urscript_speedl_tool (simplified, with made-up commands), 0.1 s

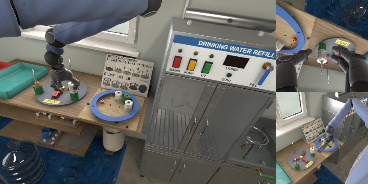R -377 552 776, -5 91 41, -99 0 -13, 62, tips 0 -43 177, 15 41 178, -15 42 178. Base. Camera 760, 7 57 82, 99 -11 0

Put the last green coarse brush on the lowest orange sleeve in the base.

speedl(in_tool([0.046, -0.217, 0.039, -0.10, -0.03, -0.16]), a=5)
rq_move(151)
set_thumb([0.000, 0.000, 0.000])
set_index([0.000, 0.000, 0.000])
set_middle([0.000, 0.000, 0.000])
set_base([0.000, 0.000, 0.00])
